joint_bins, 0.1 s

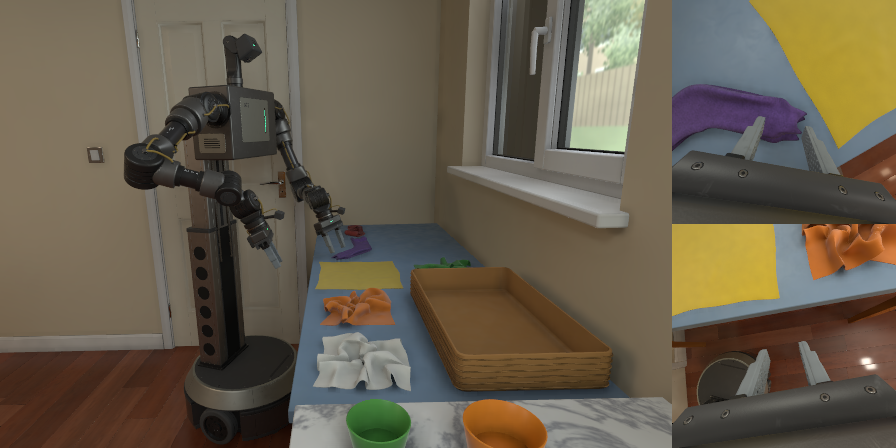R joints 7 66 -37 114 -43 -33 79, 407 -395 897, 40 16 -90, 39 -92 0, 42. L joints 21 1 -56 86 -4 -83 33, 476 -16 844, 37 -2 -93, -42 -89 -15, 52. Torso joints 896. Base. Camera 999 -1504 1299, -33 92 -22, 94 33 -2

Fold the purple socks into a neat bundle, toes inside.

128 128 128 128 128 128 128 96 128 128 126 124 129 132 129 121 128 128 128 128
